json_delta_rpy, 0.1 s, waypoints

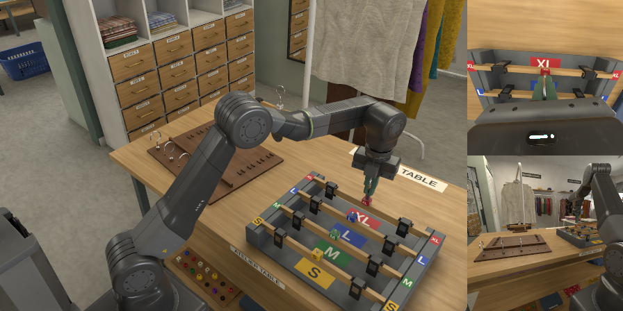R 630 -337 132, 0 0 -100, 9 -100 0, 4. Base. Camera -177 -564 834, 59 54 -59, 65 -76 -5

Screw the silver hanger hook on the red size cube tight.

{"arm": {"position": {"x": -0.8, "y": 0.1, "z": 0.4}, "rotation": {"roll": 0.0, "pitch": 0.1, "yaw": -15.5}, "grip": 0.59}, "base": {"forward": -0.8, "left": -0.2, "turn_left": 0.0}}
